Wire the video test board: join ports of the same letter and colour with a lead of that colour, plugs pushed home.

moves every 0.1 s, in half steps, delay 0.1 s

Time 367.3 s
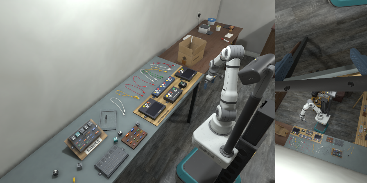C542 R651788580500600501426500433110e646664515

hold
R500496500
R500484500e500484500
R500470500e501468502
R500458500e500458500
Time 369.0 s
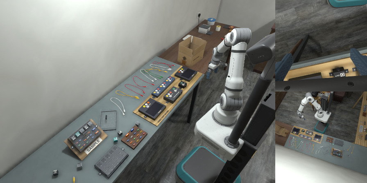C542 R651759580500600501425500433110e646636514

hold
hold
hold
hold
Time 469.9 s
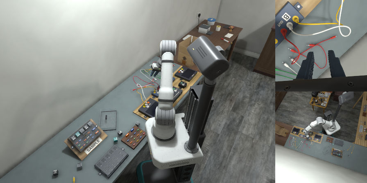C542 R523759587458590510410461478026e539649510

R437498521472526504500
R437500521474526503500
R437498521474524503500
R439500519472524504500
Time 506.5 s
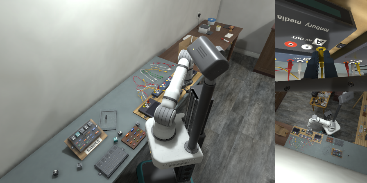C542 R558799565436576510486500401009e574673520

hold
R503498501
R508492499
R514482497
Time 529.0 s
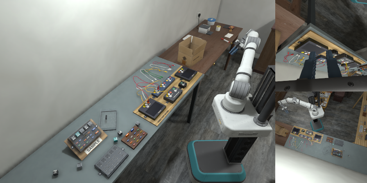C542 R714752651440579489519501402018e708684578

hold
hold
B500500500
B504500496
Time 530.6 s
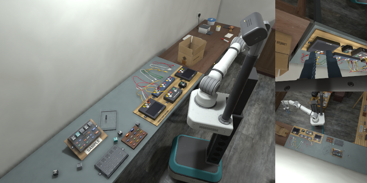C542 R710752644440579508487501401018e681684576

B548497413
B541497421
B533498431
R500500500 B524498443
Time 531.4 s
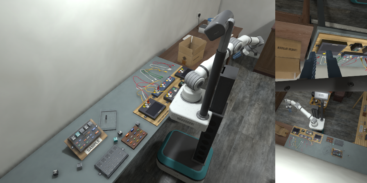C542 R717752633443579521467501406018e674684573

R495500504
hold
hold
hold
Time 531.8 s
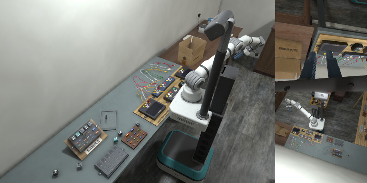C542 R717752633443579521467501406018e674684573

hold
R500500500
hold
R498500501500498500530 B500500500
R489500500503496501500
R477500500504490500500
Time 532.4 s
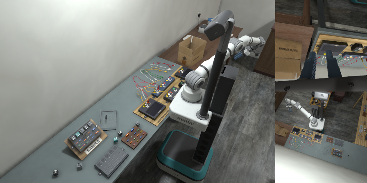C542 R717752633443579521467501405019e674684573

R458498501505480502500
R443500502508472505500
R433502504511468507500
R430500501513466506500
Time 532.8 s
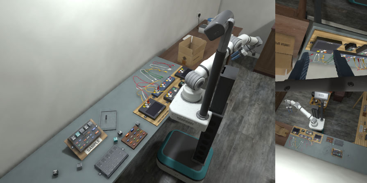C542 R709752633439577516480505402048e671680575

R428500501513466506500
R428500501513466506500
R429502503515464507500
R430500501515466507500
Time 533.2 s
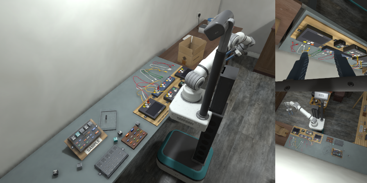C542 R692753634432573506508515402048e664673578

R430500501514466508500
R432500502514466508500
R432502502516466509500
R432500502516468509500
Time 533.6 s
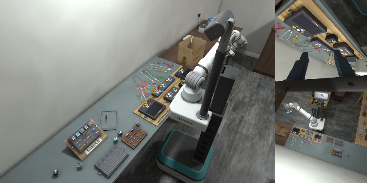C542 R677753634428569495532527409048e658670582

R432500500516468509500
R432500502516466509500
R432500502516466509500
R434500501516468509500
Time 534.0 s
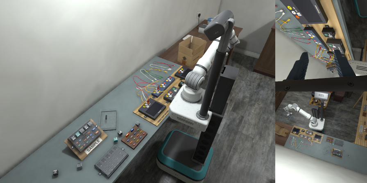C542 R662753635426565485551540424048e651667585

R434500501517468511500
R434500501517468511500
R434500501515468511500
R436500500515468511500
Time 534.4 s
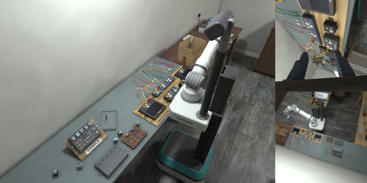C542 R648753635426562475564553444048e644665589

R438500500517468511500
R438500500518468513500
R436500500516468513500
R438500500516468513500
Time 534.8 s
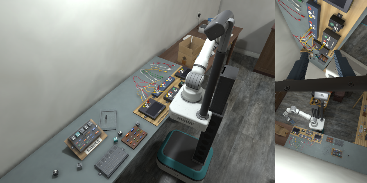C542 R634753635428559464569565468048e636663593

R439500502516470513500
R440500499516470513500
R440500499516468513500
R441498501516468513500
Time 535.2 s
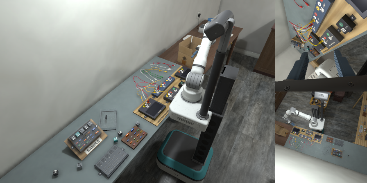C542 R620754635432557454567574493048e628662596

R441498501516470513500
R440500499516470513500
R440500499516468515500
R440500499516468515500
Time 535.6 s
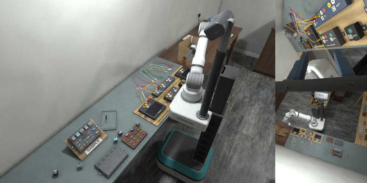C542 R607754635438557446558579517048e620662599

R442500500514470516500
R444500499514470516500
R444500499514470516500
R444500498514470516500
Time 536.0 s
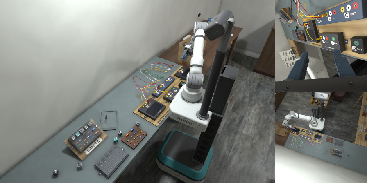C542 R595754635446557438542582539048e611662601

R444500498514468516500
R444500499514468516500
R444500499513470519500
R444500498513470519500
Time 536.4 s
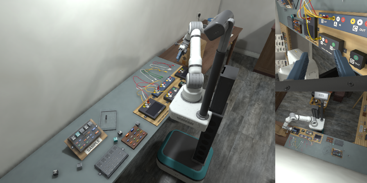C542 R582754635454558432521581555048e602662602

R444500498513470519500
R444500498513470519500
R446500499513470519500
R446500499513470517500
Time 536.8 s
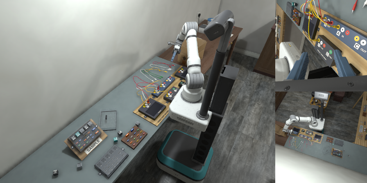C542 R570754634462559428496576565048e593663603

R446500499511470519500
R446500499511470519500
R446500499511470519500
R446500499511470519500
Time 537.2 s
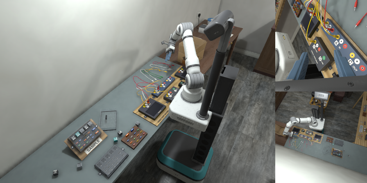C542 R558754634471561426470567568048e584664603

R446502499511470519500
R451508499510470520500
R456522497508472521500
R463536499504472522500
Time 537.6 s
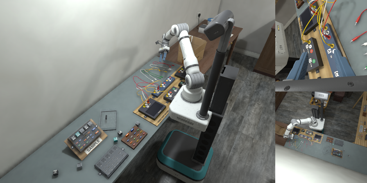C542 R547755634479563425446556563048e576667603

R470552499502472523500
R474564499500472523500
R478568498499472526500
R478570499499472526500
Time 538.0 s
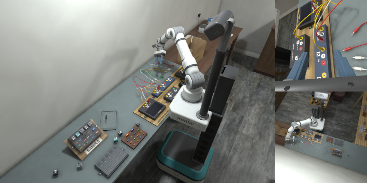C542 R541767633485561422425544549048e570678609

R477570500499472526500
R476570498501472525500
R478568498501474525500
R480566499501474525500
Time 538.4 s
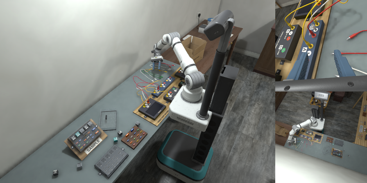C542 R535782633490558419409528531048e564692613

R480566499501476525500
R480564499501476525500
R480560499502478523500
R485550499501482521500
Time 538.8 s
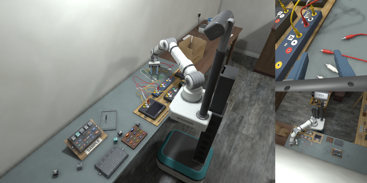C542 R531797633495557418401510513048e559705615

R489536500501486515500
R493522498501492508500
hold
R500502500
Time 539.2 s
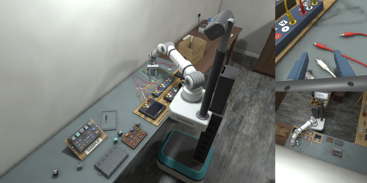C542 R529804633497557418400500504048e558711615

hold
hold
R499508498500500500483
R500518496
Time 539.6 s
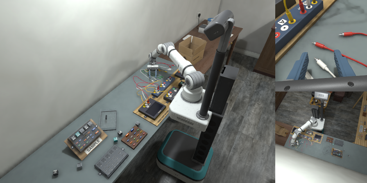C542 R529804633497557418400500504048e558711615

R500528496
R499532496501498502500
R499532496
R499526498
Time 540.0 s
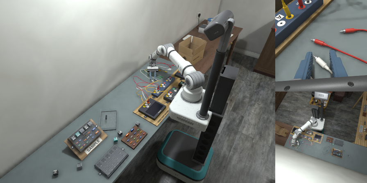C542 R529809632497557418400500504031e557715616

R502518499
R503512501
R500506500
hold
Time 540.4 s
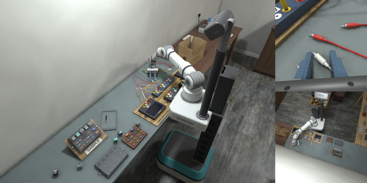C542 R529814632497557418400500503031e557719616

hold
hold
R500500500500500500468
hold
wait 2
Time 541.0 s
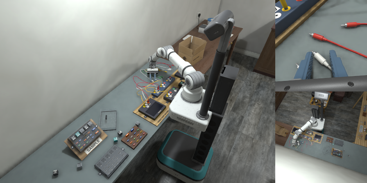C542 R529814632497557418400500503026e557719616

hold
hold
hold
hold
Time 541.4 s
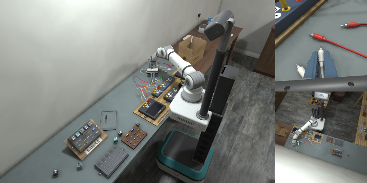C542 R529814632497557418400500503009e557719616

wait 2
R500496500500502500500
R500488500
R499474503501504497500
R496460506502508495500
R492444512506516493500
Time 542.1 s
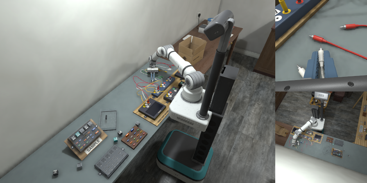C542 R528810633496558418400501506009e558714616

R489432517505522492500
R487424522507526489500
R483422523508530486500
R482418526508534488500
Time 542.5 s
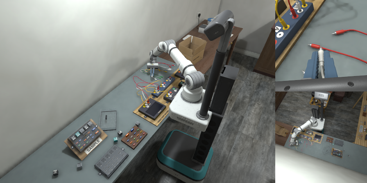C542 R526795637486562423403507523009e560699614

R482418526507534489500
R484420525507534489500
R482422526507534489500
R482420526505534492500
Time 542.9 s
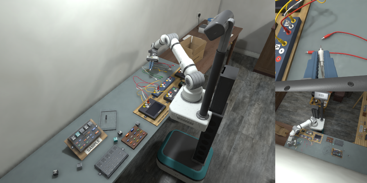C542 R522778642473568432413514548009e564684610

R484420525505534492500
R484420527504536492500
R483420528504536494500
R483418528505536496500
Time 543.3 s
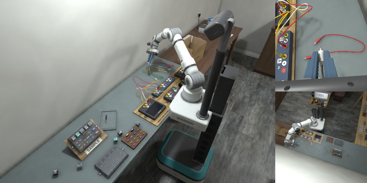C542 R519763647462572442427516567009e567674606

R484418527503536497500
R484420527501536497500
R483420528502536499500
R483418528500536500500
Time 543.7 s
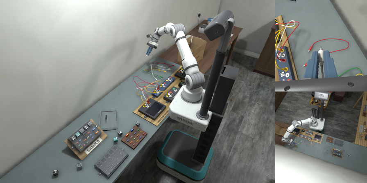C542 R515743654449574457452516586009e572661598

R484416527499536503500
R483416530499536503500
R483416530498536505500
R483414528496536506500
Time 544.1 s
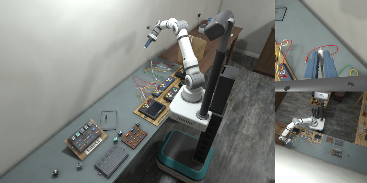C542 R511725660438573472476517596009e575653591

R485414529496534508500
R485414529495534508500
R483414530493534511500
R483414530493534511500
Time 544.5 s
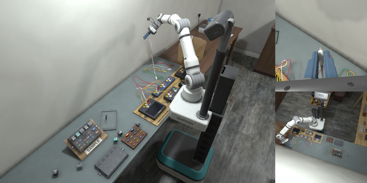C542 R508706666429569487501520598009e577648587

R485416529492534512500
R484424525492530514500
R485434523492526512500
R489454517493518509500
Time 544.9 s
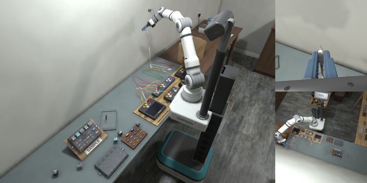C542 R504689672421561501521527594009e578646583

R493472509496512506500
hold
R500496500
hold
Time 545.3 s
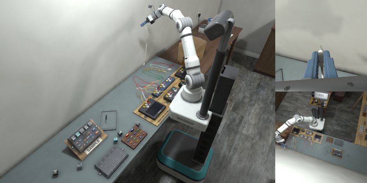C542 R503684674419559505528530591009e578645583

hold
hold
hold
hold
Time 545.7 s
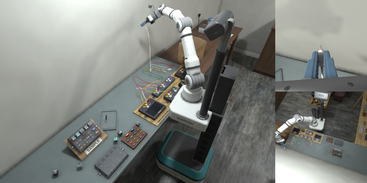C542 R503684674419559505527530591009e578645583

hold
hold
hold
hold
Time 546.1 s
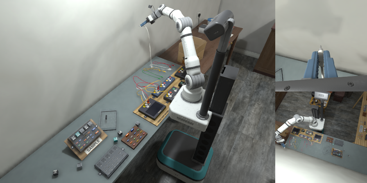C542 R503684674419559505527530591009e578645583

hold
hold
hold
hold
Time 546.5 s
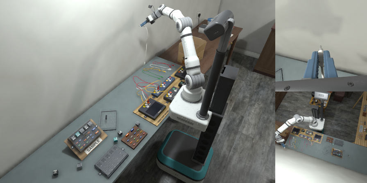C542 R503684674419559505527530591009e578645583

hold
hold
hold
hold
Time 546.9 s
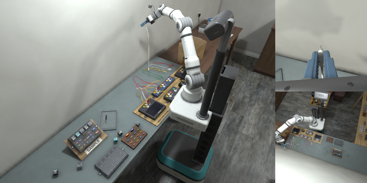C542 R503684674419559505527530591009e578645583

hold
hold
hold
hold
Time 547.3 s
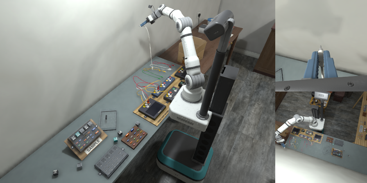C542 R503684674419559505527530591009e578645583

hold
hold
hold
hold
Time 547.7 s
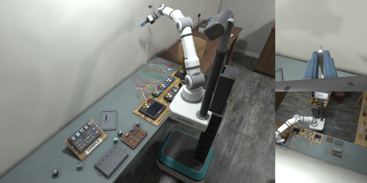C542 R503684674419559505527530591009e578645583

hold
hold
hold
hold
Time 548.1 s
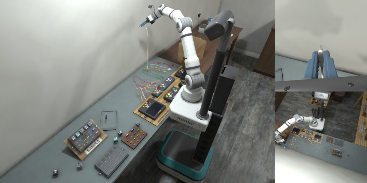C542 R503684674419559505527530591009e578645583

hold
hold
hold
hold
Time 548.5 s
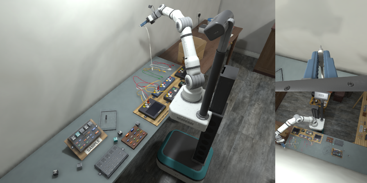C542 R503684674419559505527530591009e578645583

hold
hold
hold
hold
